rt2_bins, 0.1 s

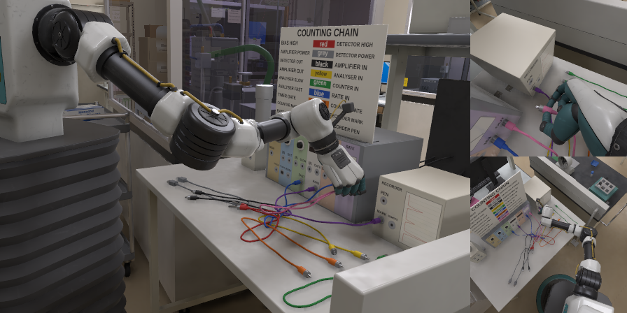R 433 -625 923, 55 12 -83, -28 -90 -32, 3, tips 18 33 107, 18 56 109, 6 45 62, -10 43 56, -22 42 51. Base. Camera -508 -912 1266, 80 54 -27, 56 -83 3

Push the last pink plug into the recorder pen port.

0 129 116 123 132 123 121 255 129 129 128 129 126 127 128 128 128 128 128 128 128 128 128 128 128 128
